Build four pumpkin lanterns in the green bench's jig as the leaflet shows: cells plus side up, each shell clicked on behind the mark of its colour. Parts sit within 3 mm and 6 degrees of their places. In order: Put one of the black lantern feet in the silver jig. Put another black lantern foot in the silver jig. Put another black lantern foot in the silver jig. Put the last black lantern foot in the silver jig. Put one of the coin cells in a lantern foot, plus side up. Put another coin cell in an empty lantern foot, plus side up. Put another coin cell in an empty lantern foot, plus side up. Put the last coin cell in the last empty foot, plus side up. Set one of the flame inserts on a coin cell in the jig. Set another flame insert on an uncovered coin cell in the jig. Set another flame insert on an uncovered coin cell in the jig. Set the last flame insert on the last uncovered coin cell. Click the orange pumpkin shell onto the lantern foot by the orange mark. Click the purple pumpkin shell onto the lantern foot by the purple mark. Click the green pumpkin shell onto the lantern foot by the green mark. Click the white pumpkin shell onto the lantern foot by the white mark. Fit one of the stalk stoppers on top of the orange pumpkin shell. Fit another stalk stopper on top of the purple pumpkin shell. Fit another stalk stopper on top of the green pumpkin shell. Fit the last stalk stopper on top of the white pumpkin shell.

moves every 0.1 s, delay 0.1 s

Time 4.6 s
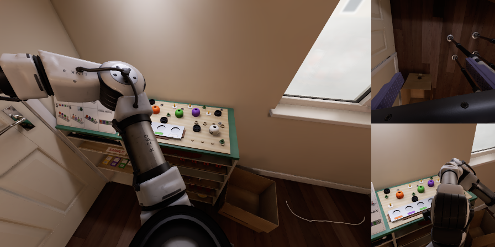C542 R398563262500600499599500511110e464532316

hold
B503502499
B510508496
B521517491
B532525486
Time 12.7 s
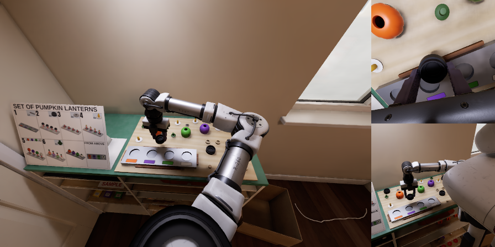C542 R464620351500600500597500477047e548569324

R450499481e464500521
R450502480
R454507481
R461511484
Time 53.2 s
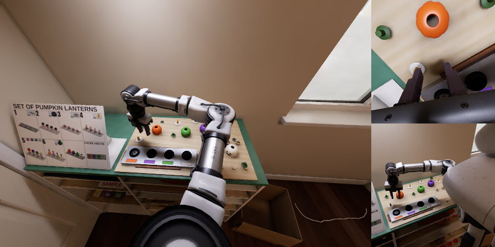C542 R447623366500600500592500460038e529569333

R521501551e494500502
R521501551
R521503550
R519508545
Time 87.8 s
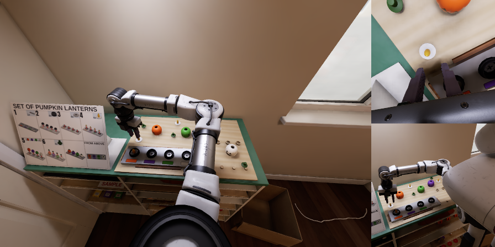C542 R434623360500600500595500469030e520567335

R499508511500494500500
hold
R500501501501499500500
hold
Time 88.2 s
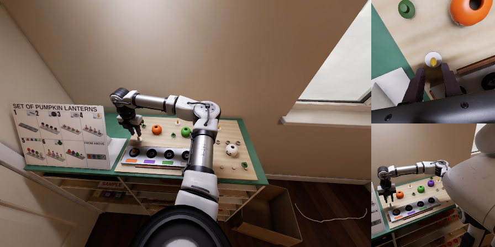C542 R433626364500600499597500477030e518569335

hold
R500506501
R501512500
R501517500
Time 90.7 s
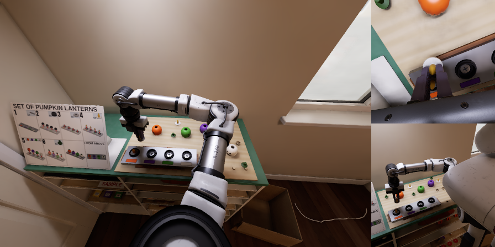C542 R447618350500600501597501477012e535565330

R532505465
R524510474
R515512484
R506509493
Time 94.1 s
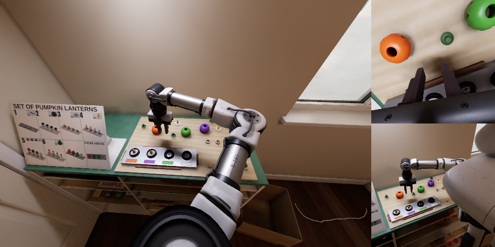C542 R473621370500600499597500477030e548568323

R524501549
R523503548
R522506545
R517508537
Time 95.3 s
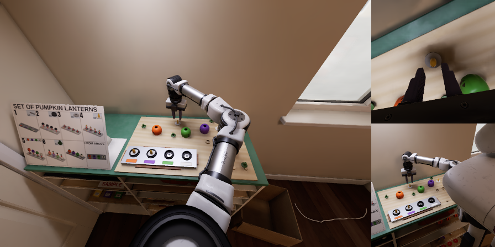C542 R486627400500600500597500476030e540572328

R499517499
R500516500
R500513500
R500508500
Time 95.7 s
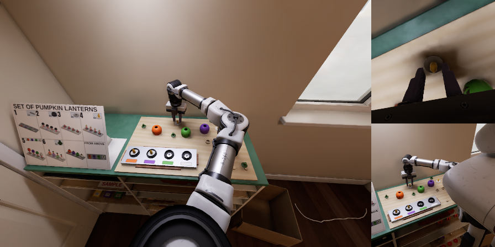C542 R486633399500600500597500476030e541575328

R500504500
hold
hold
R500500500500499500478
hold
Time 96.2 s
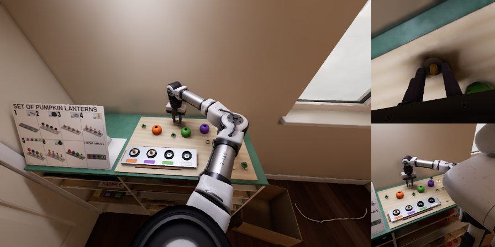C542 R486634399500600500597500476030e541575328

R500500500500500500500
hold
hold
hold
hold
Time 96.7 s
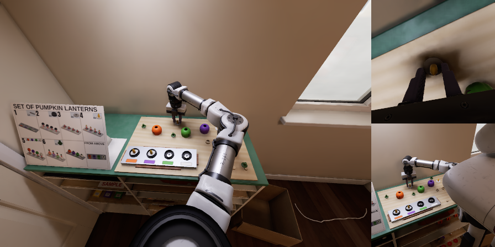C542 R486635399500600500597500477022e541575328

R500500500
R500494499500500500494
R500483497500500500494
R499474492
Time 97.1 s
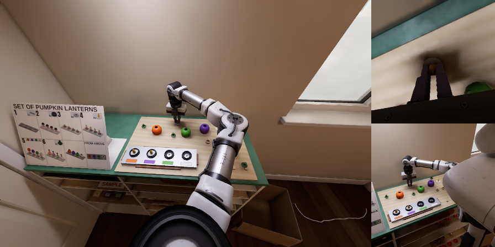C542 R486634399500600500597500477011e541575328

R498471485
R497474477
R496479468
R495485459
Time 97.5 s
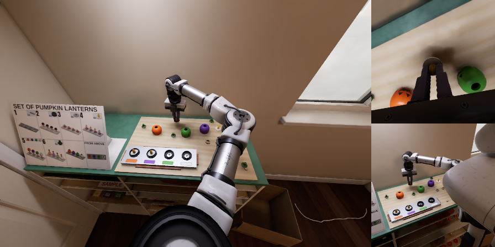C542 R485622392500600501597500477011e546568325

R494491452
R494497447
R494499444e522502483
R493500442
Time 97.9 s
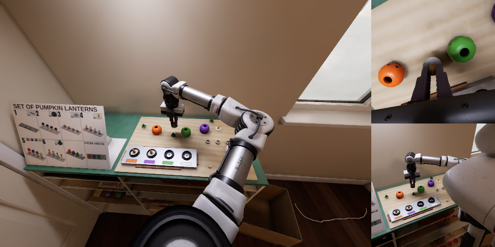C542 R483618372500600501597500477011e556567318

R493501442
R493502444
R493504447
R494508456
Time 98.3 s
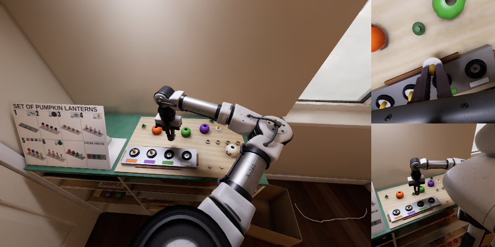C542 R481618351500600501597500477011e562567313

R496511469
R498511483
R499506493499500501500
hold
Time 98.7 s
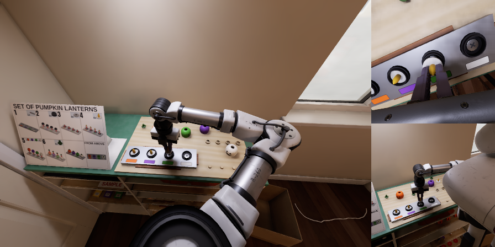C542 R480622338500600501597500477011e565568310

hold
hold
R500503501
R500506501
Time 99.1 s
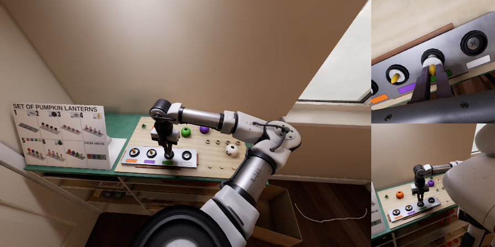C542 R480623337500600500597500477011e565568310

R500509500
R500510500
R500511500
R500511500
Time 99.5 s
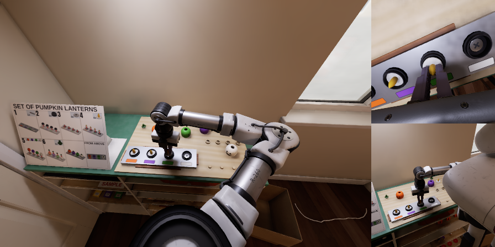C542 R480626338500600500597500477011e565570310

R500509500
R500506500
R500503500
hold
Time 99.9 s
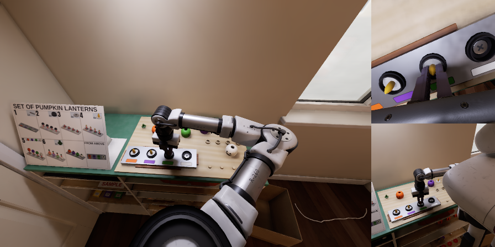C542 R480629338500600500597500477011e565572310

hold
R500501500500500500511
hold
hold
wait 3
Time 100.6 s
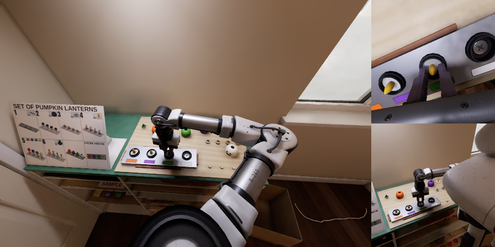C542 R480630338500600500597500477022e565572310

R502495501
R506486504
R515481511500500500508
R526482519
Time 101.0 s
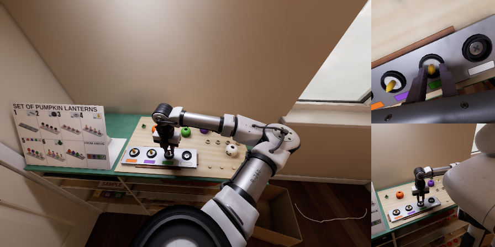C542 R481626339500600500597500477022e566570309

R537487526
R544493531
R547497533
R548499534
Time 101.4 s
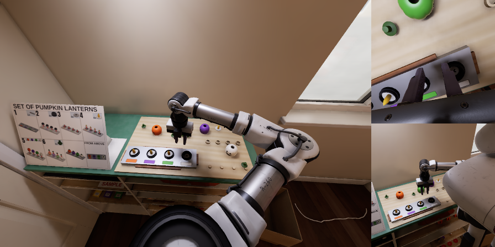C542 R499621352499600500597501477030e573569301

R549500534500500499500e508505489
R549501534
R548501534
R548500533
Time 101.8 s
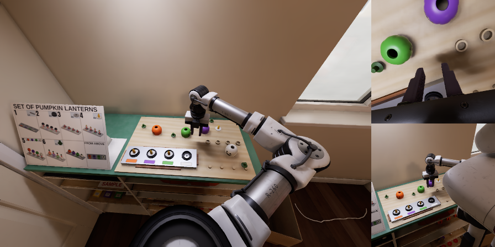C542 R517622364500600500597500477030e575571298

R548500533
R548501534
R547502534
R545505532
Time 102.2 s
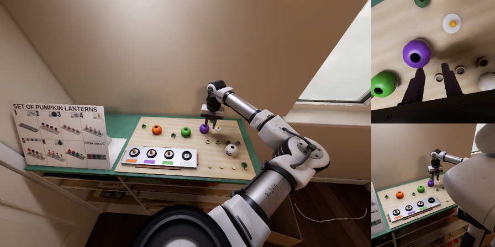C542 R539622380499600500597501477030e575571298

R537508527
R525511519
R514510511
R505506504
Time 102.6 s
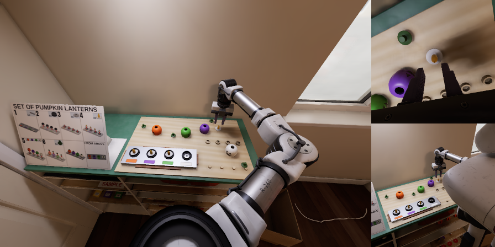C542 R550625388499600500597501477030e573572301

hold
hold
hold
R499506500
R499512500
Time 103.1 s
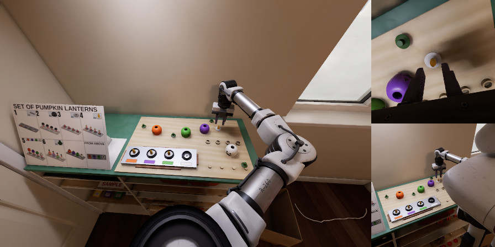C542 R550626388500600500597500477030e572573302

R499517500
R500516500
R500513500
R500508500
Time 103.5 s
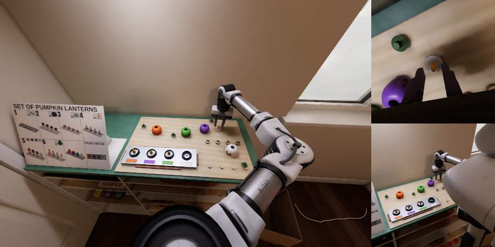C542 R550632388500600500597500477030e573576302

R500504500
hold
hold
R500500500500500500477
hold
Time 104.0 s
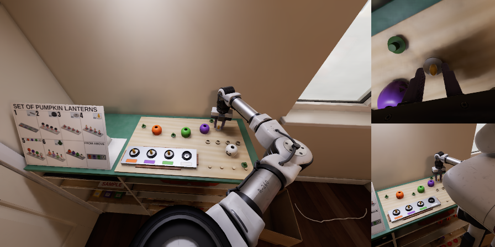C542 R550634388500600500597500477030e573577302

hold
hold
hold
hold
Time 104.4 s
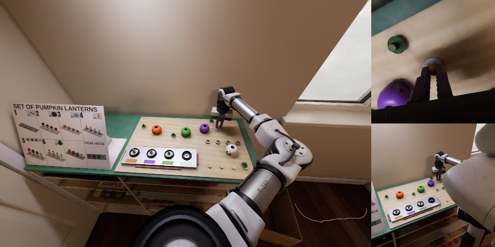C542 R550634388500600500597500477012e573577302

R499494499500500500494
R498483498500500500494
R495475495
R490472490
R485475484
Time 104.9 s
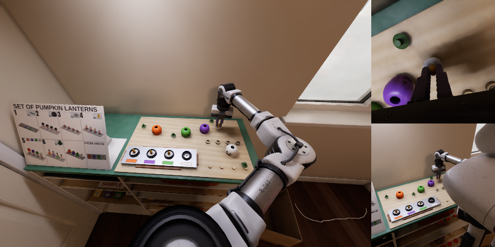C542 R549627387500600500597500477011e573572300

R479479478e507494489
R474485472e508496487
R468491467
R464495463
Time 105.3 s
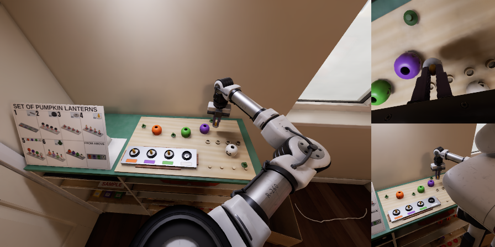C542 R540619377500600501597500477011e577569295

R462498461
R462500460
R461501460
R461500459
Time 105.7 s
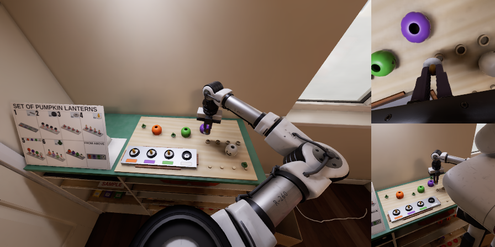C542 R524618361500600501597500477011e579569290

R461500459
R462502461
R463505463
R470508469
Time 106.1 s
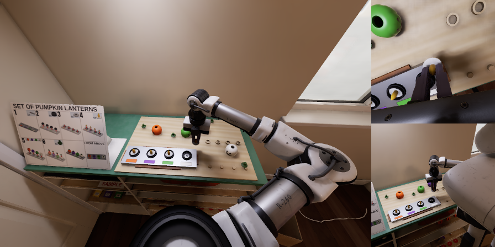C542 R511618346501600501597500477011e580568290

R479511479
R489510489
R496506496
hold
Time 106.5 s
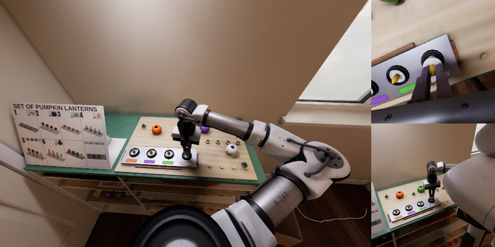C542 R502622337500600500597500477011e579569291

R500500500
hold
R500501500
R500504500
R500507500
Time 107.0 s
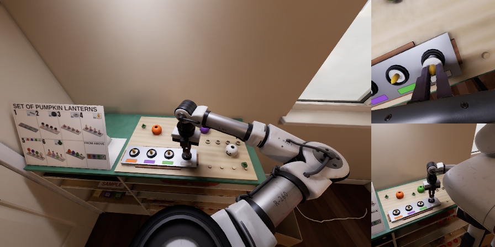C542 R502623336500600500597500477011e579569291

R500510500
R500511500
R500511500
R500510499
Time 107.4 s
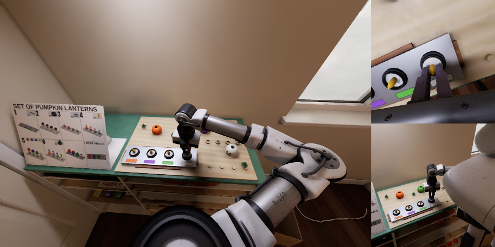C542 R502627337500600500597500477011e579571291

R500507500
R500505500
hold
hold
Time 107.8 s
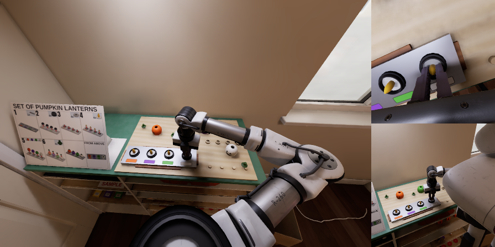C542 R502629337500600500597500477011e579572292

R500501500500500500511
hold
hold
hold
R500498500
